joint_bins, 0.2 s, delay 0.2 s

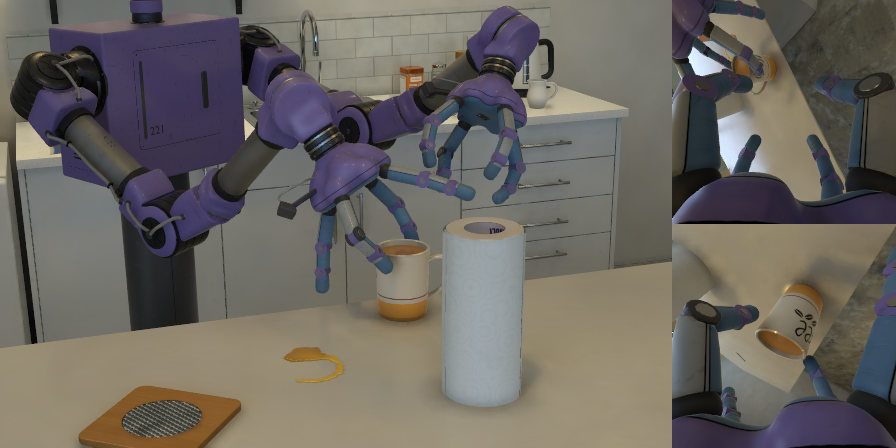R joints 49 -7 84 47 -122 -63, 801 -143 1131, 55 21 -81, -36 93 0, 100, tips 0 -60 178, 144 0 159, 0 60 179, -144 0 159. L joints 67 -3 58 93 -141 53, 774 62 1200, 13 -61 -78, -90 26 -36, 120, tips 0 70 178, 70 0 179, 0 -70 179, -70 0 179. Camera 1782 -1286 1633, -67 69 -29, 72 69 -2

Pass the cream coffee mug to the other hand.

131 137 138 159 106 144 131 128 128 128 128 128 128 128 128 128 127 128 127 129 124 124 119 135 122 157 128 128 128 128 128 128 128 128 128 128 128 128
